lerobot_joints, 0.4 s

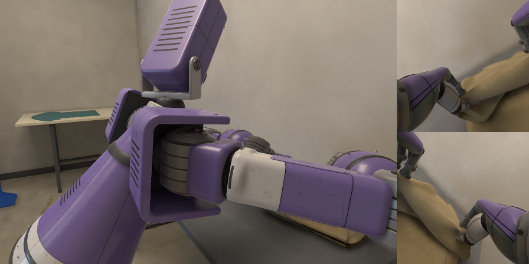R joints 116 53 -97 112 31 -40 60, 602 -117 902, 36 10 -93, 82 43 36, 3, tips 16 33 125, 21 51 126, 3 50 126, -12 47 122. L joints 98 27 -81 122 12 -114 94, 530 69 903, 33 13 -93, -87 -33 -36, 3, tips 15 -32 125, 21 -51 126, 6 -50 125, -13 -45 121. Torso joints 361. Base. Camera -76 -599 1273, 38 90 -22, 92 -39 -1
{"right_j1.pos": 115.7, "right_j2.pos": 53.2, "right_j3.pos": -97.4, "right_j4.pos": 112.5, "right_j5.pos": 30.7, "right_j6.pos": -40.4, "right_j7.pos": 60.1, "right_grip.pos": 3, "right_thumb_x.pos": 15.6, "right_thumb_y.pos": 32.9, "right_thumb_z.pos": 124.9, "right_index_x.pos": 21.2, "right_index_y.pos": 51.0, "right_index_z.pos": 125.8, "right_middle_x.pos": 3.3, "right_middle_y.pos": 50.1, "right_middle_z.pos": 126.2, "right_ring_x.pos": -12.4, "right_ring_y.pos": 47.4, "right_ring_z.pos": 122.2, "left_j1.pos": 98.0, "left_j2.pos": 27.1, "left_j3.pos": -81.0, "left_j4.pos": 121.6, "left_j5.pos": 12.2, "left_j6.pos": -113.7, "left_j7.pos": 93.9, "left_grip.pos": 3, "left_thumb_x.pos": 14.9, "left_thumb_y.pos": -32.4, "left_thumb_z.pos": 124.5, "left_index_x.pos": 21.1, "left_index_y.pos": -50.8, "left_index_z.pos": 125.8, "left_middle_x.pos": 6.0, "left_middle_y.pos": -49.8, "left_middle_z.pos": 125.5, "left_ring_x.pos": -12.9, "left_ring_y.pos": -45.3, "left_ring_z.pos": 121.0, "t1.pos": 360.7, "forward.pos": 0.0, "left.pos": 0.0, "turn_left.pos": 0.0}

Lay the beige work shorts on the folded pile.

{"right_j1.pos": 110.5, "right_j2.pos": 56.6, "right_j3.pos": -95.6, "right_j4.pos": 116.4, "right_j5.pos": 23.3, "right_j6.pos": -40.7, "right_j7.pos": 65.8, "right_grip.pos": 0, "right_thumb_x.pos": 21.3, "right_thumb_y.pos": 77.1, "right_thumb_z.pos": 101.7, "right_index_x.pos": 18.1, "right_index_y.pos": 23.7, "right_index_z.pos": 111.1, "right_middle_x.pos": 5.3, "right_middle_y.pos": 35.9, "right_middle_z.pos": 118.2, "right_ring_x.pos": -12.3, "right_ring_y.pos": 47.0, "right_ring_z.pos": 122.0, "left_j1.pos": 99.4, "left_j2.pos": 26.1, "left_j3.pos": -88.1, "left_j4.pos": 123.6, "left_j5.pos": 11.2, "left_j6.pos": -115.5, "left_j7.pos": 100.7, "left_grip.pos": 0, "left_thumb_x.pos": 20.4, "left_thumb_y.pos": -76.4, "left_thumb_z.pos": 101.5, "left_index_x.pos": 18.2, "left_index_y.pos": -24.6, "left_index_z.pos": 112.4, "left_middle_x.pos": 4.8, "left_middle_y.pos": -36.4, "left_middle_z.pos": 117.7, "left_ring_x.pos": -11.6, "left_ring_y.pos": -41.2, "left_ring_z.pos": 118.8, "t1.pos": 360.3, "forward.pos": 0.0, "left.pos": 0.2, "turn_left.pos": 0.0}
